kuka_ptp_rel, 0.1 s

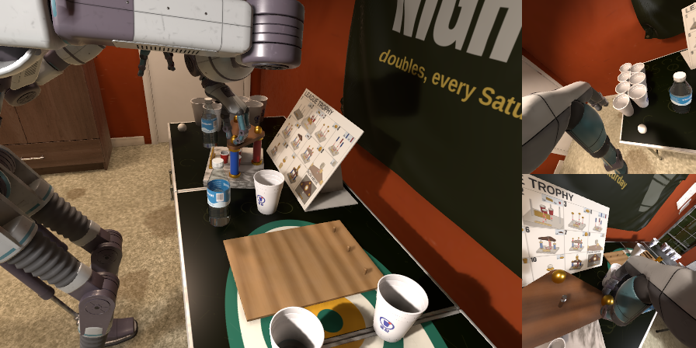R joints 109 6 -109 110 68 -110 163, 538 98 182, 1 -1 -100, 55 -84 2, 22, tips 22 37 153, 35 79 155, 9 80 155. L joints -15 31 62 143 48 -90 22, 315 581 284, 2 2 -100, -87 -50 -3, 119, tips 21 14 152, 30 -130 154, 6 -130 154. Torso joints 476. Base. Camera 333 -846 624, 26 81 -52, 96 -28 5

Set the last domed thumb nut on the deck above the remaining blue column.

R: PTP_REL {A1 2.03, A2 1.46, A3 -2.49, A4 3.31, A5 -5.62, A6 5.48, A7 -8.24}
R: GRIP(29.5)
R: SET_thumb({thumb_x -0.4, thumb_y -3.5, thumb_z -0.5})
R: SET_index({index_x -0.4, index_y 4.3, index_z -0.3})
R: SET_middle({middle_x 0.0, middle_y 3.3, middle_z -0.5})
L: PTP_REL {A1 -0.02, A2 -0.01, A3 -0.13, A4 -0.09, A5 -0.10, A6 0.06, A7 -0.03}
